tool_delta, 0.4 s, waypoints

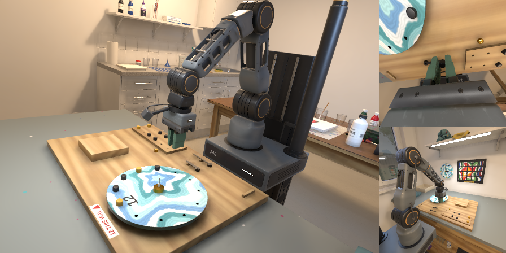R -5 296 676, 0 100 1, -64 -1 77, 14. Base. Camera 393, 4 33 94, 99 -12 0

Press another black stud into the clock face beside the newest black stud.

R546434510501500500486 B500500500
